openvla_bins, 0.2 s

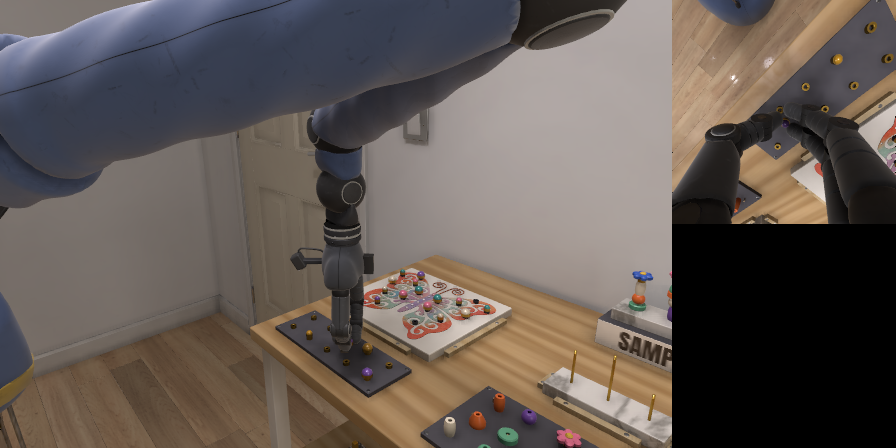R 17 193 843, 3 95 32, 15 -32 93, 2, tips 0 -13 176, 15 9 177, -15 14 179. Camera 512, -4 -95 -32

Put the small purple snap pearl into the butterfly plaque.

148 115 140 128 128 128 0 128 128 128 128 128 128 128 128 128
